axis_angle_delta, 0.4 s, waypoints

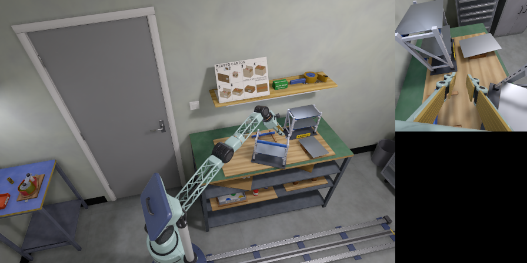R -1233 62 172, -51 32 -80, 72 68 -18, 34. Base. Camera 278 771 1678, -47 -56 -68, -72 69 -8

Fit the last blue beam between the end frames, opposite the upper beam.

position: -2.0 -4.8 -0.2; rotation: -0.13 0.43 0.89 5.7
base: 0.0 0.0 0.0
